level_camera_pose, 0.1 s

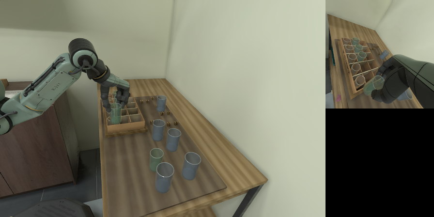R -169 350 592, 0 100 0, 56 0 83, 43, tips 20 23 149, 31 85 150, 8 86 150, -13 50 69. Base. Camera 1331, 5 50 86, 99 -10 0
R458587398500600500556500583043t500500500i500500500m500500500r500500500 B500500500

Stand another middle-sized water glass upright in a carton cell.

R458585411500600500553500585029t501510498i499495499m500495499r500501499
